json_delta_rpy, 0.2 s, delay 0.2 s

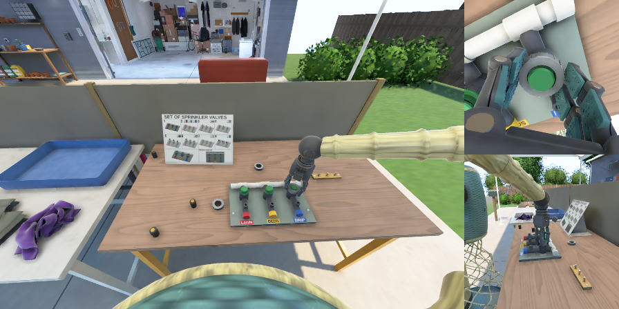R 574 -291 85, 0 0 -100, -61 -79 0, 51. Base. Head 0 41. Camera 134 -1 666, 76 -1 -65, -1 -100 0

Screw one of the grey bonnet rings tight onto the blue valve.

{"arm": {"position": {"x": -0.1, "y": 0.9, "z": -0.5}, "rotation": {"roll": 0.0, "pitch": 0.0, "yaw": 2.4}, "grip": 0.55}}
